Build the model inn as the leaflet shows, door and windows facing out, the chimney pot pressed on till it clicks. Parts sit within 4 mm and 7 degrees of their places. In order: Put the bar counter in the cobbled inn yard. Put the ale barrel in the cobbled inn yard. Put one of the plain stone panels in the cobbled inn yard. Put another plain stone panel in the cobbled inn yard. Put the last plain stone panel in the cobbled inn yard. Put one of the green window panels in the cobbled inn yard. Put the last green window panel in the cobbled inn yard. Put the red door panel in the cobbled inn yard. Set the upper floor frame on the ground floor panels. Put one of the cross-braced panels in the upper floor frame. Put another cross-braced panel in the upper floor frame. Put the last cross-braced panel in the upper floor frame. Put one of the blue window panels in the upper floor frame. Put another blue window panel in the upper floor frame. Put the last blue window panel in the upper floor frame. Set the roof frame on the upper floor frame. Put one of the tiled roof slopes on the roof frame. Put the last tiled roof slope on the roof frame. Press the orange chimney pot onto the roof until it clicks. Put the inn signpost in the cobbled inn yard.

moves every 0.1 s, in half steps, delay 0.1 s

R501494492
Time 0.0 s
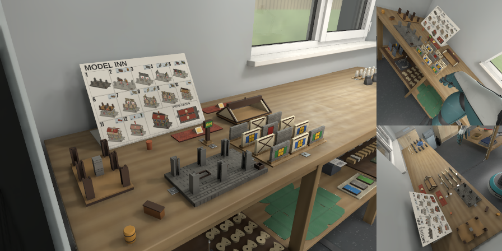C523 R663540399500600500420500560096t515488623i521606624m504606625r487607622l472604602e707458317

hold
Ri501500500r500489501l500498501
Ri502500500m501500500r500458494l502476507
Ri502500500m502500500r502437467l506446496
Rm502500500r503449447l507439468
Rr502476456l505461455
Rr501496479l501489465
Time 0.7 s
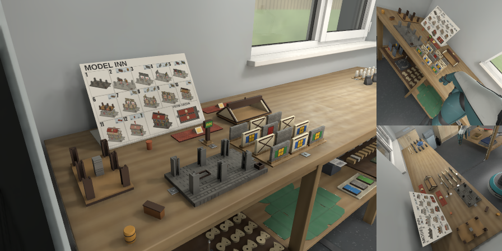C523 R663540399500600500420500560096t515488623i523606624m506606625r490540574l479538577e707458317

Rl500501483
Rr500500498
R501496492r500501496l501500497
R503498490
R507502490500498500500r500500498
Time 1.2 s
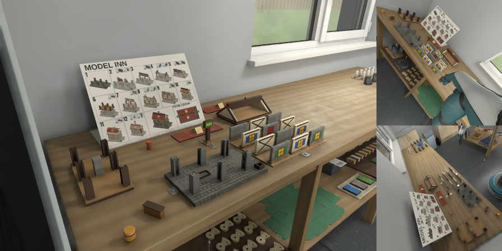C523 R663541399500600500420500560096t515488623i523606624m506606625r490540568l479539560e707458317

R511506489r500500499
R513514487500496500500e517532491
R517520483500494498500e517542491
R517528481500494498500
R518534479498492500500
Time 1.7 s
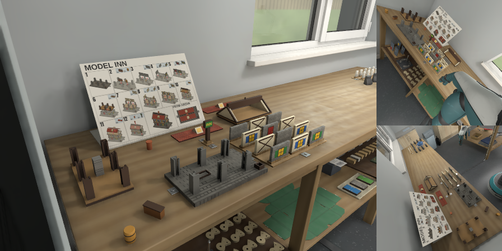C523 R666545398500600500418500558096t515488623i523606624m506606625r490540566l479539560e710465315

R514544475498490500500
R510552471498490500500
R504558468498488498500
R495564464496486500500
R481572459494482502500
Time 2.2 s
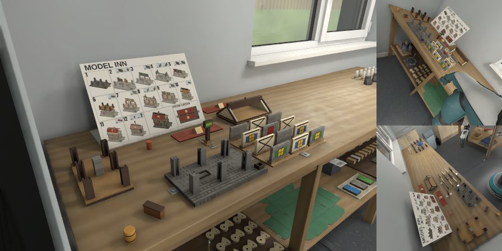C523 R669558393501600498414502550096t515488623i523606624m506606625r490540566l479539560e713481312

R469576456496480502500
R455580451496478502500
R440580446494476500500
R424578443494474502500
R406574439494472502500
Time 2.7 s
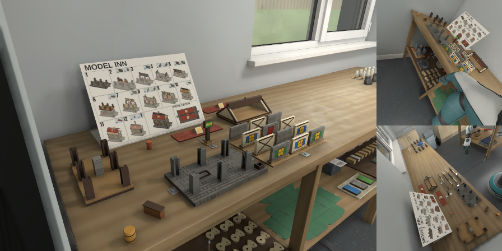C523 R657580380500600492405503531096t515488623i523606624m506606625r490540566l479539560e704504307

R394568436494470504500
R378558433494466504500
R371548431496464504500
R363538426498462504500
R363528426500460504500
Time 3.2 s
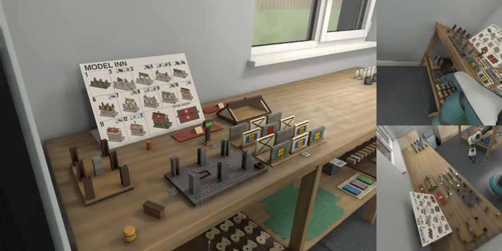C523 R631594365500599488400501505096t515488623i523606624m506606625r490540566l479539560e682523301

R361516424502458504500
R365504426504456504500
R369494425504456502500
R375486427506458502500
R383478430506460502500
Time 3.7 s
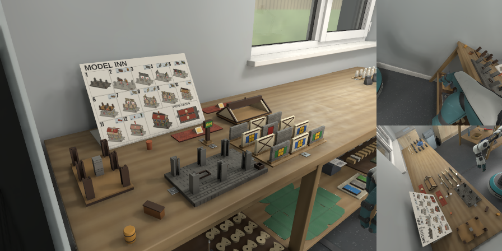C523 R595597345502600491406499466096t515488623i523606624m506606625r490540566l479539560e655529295

R392472434506462504500
R402468439506464504500
R414466444508466503500
R425466451508470503500
R437466457506476502500
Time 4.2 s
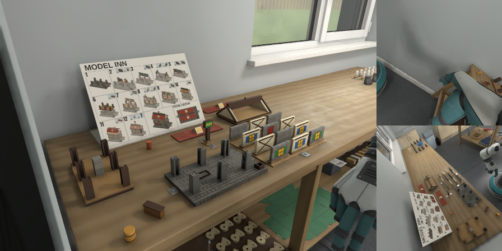C523 R571590331501600497421499439096t515488623i523606624m506606625r490540566l479539560e635527289

R449470462504480502500
R460474469504484500500
R471480478504488500500
R485488487
R494494494
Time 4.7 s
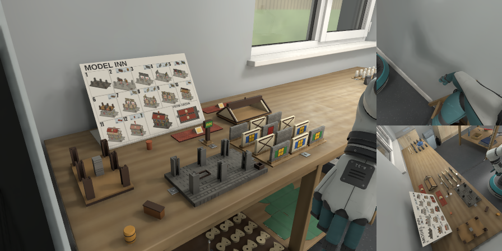C523 R562585325500600500429500430096t515488623i523606624m506606625r490540566l479539560e627525285

R498496496
hold
R500496498500498500500
hold
B501499501
B505497504
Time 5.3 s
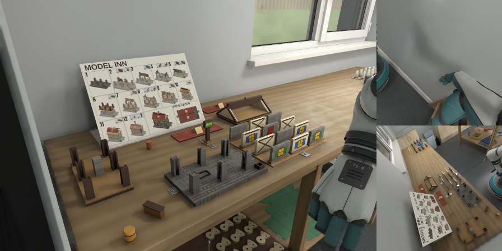C523 R561585325500600500429500429096t515488623i523606624m506606625r490540566l479539560e627525286

B512493509
B519488514
B526484519
B532482524
B537479528
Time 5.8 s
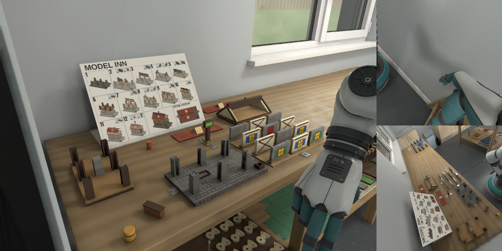C523 R552585330500600500433500426096t515488623i523606624m506606625r490540566l479539560e617524297

B540476530
B543474532
B546473535
B548473536
B548473536
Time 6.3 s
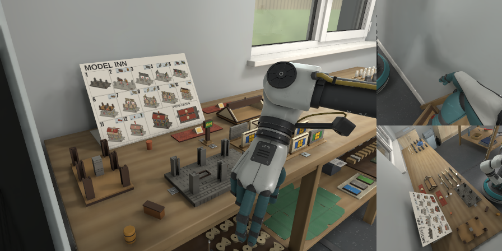C523 R524585345500600500443500418096t515488623i523606624m506606625r490540566l479539560e596524318

B548473536
B546473535
B543475532
B539477529
R504494494 B535480526
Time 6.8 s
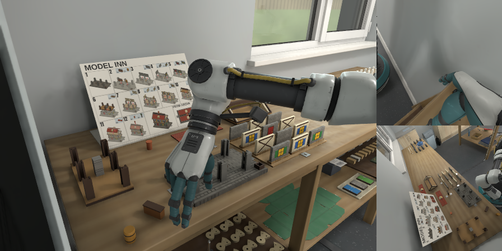C523 R499585353500600500453500412096t515488623i523606624m506606625r490540566l479539560e571525336

B530483523
B523486518
B517490513
B510494507
hold
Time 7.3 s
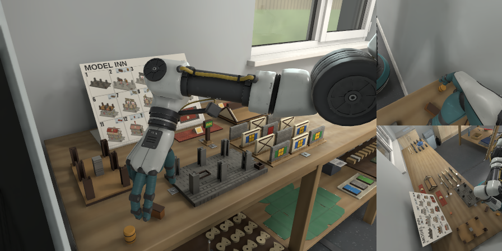C523 R483585357500600500459500409096t515488623i523606624m506606625r490540566l479539560e559525343

hold
R502496498t500502501i500497501m500498500 B500500500
R500498502500502500500t500512501i500485501m500488500
R495500508500504500500t500511501
R495502508t500513501i501489500m500488500
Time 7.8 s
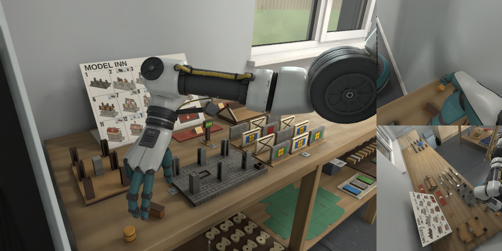C523 R483585357500600500458500409082t515497624i523592626m506597625r490540566l479539560e558524344

R498500504500504500500t500512500i501490500m500488500
R500498502t500512500i500488500m500488500
R502498502t500511500i500489500m500488500
R500498502500502502500t500511500i500488500m500488500
R500500502500504502500t500510500i500490500m500488500
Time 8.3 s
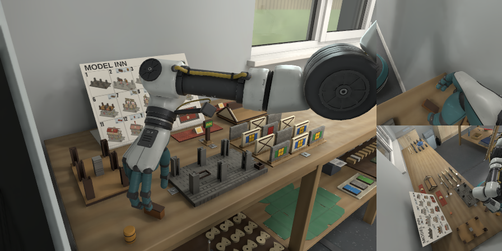C523 R482586359500600500456500410049t515514625i524577626m506579625r490540566l479539560e557524345

R498500504t500509500i500494500m500495500
R498500504502502500500t500503500i500496500m500495500
R498500502502502500500t500503500m500497500
R500500500500502500500m500498500
R500498500500502500500t500507499i500497499m500497499r500500498l500500498
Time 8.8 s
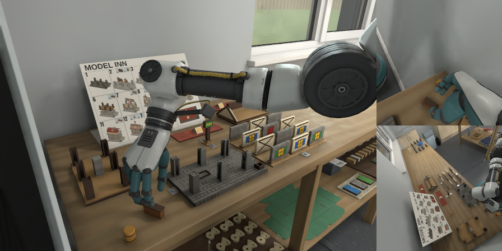C523 R481587360500600500454500411033t515522625i524569626m506570625r490540566l479539560e557523345

R500498502500502500500t500502500i500500499m500499500r500501500l500500499
R500500502500504500500i500501500r500501500
R500500502r500500501l500500501
R500500502
hold
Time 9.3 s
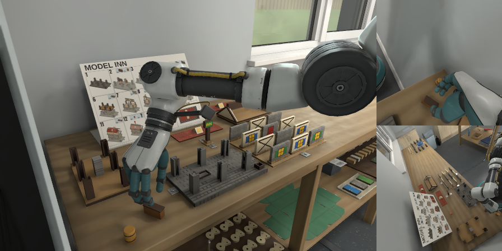C523 R481588361500600500452500412030t515524625i524569625m506569625r490540566l479539559e556522346

hold
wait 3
R502496496
R502494494
hold
hold
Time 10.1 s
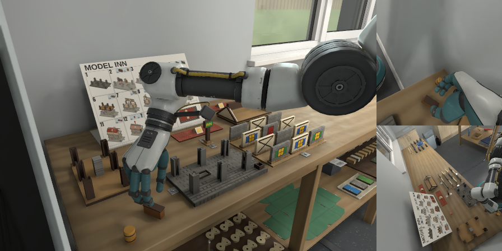C523 R481587361500600500453500412030t515524625i524569625m506569625r490540566l479539560e557523346

R502496498
hold
R502500498
R500516500
R498534502502502500500
R498544502
R500542500
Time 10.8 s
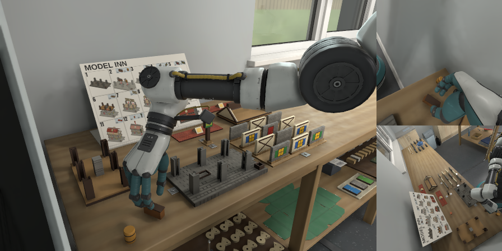C523 R481594362500600500452500412030t515524625i524569625m506569625r490540566l479539560e554519346

R502524498
hold
hold
hold
Rt500506500i500495500m500495500
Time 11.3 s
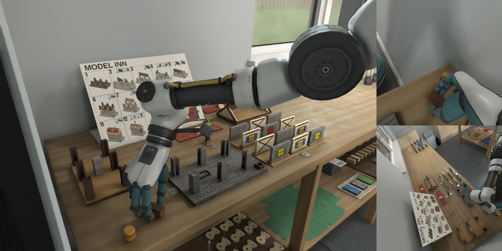C523 R481597362500600501452501412030t515524625i524569625m506569625r490540566l479539560e551517347

hold
Rt500506500i500494500m500495500
Rt500505500i500494500m500495500
Rt500505500i500494500m500495500
Rt500505500i500494500m500495500
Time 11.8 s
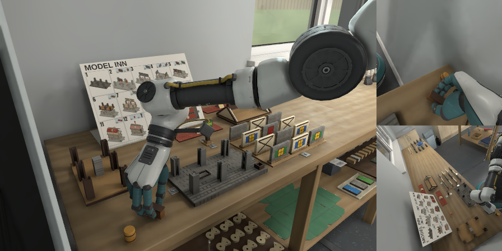C523 R481597362500600501452501412015t515532625i524562626m506562626r490540566l479539560e551517347

Rt500501500i500498500m500499500
Rt500506498i499497499m500498499r500500499l500500499
Rt501510497i499496498m500496498r500500497l501500497
hold
R500492498t501510497i499495498m500495498r500500497
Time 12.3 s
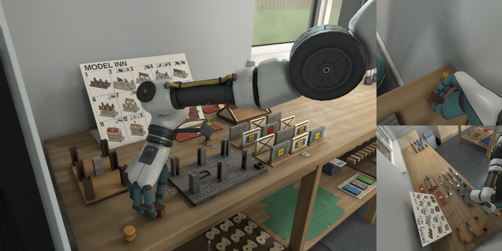C523 R481597362500600501452501412012t515533625i524560626m506561626r490540564l479539558e551517347

R500474498r500500497l501500498
R502452498r500500497l500500498
R506428500500506500500
R508414501500510500500r500500497l500500498
R513422509500522502500
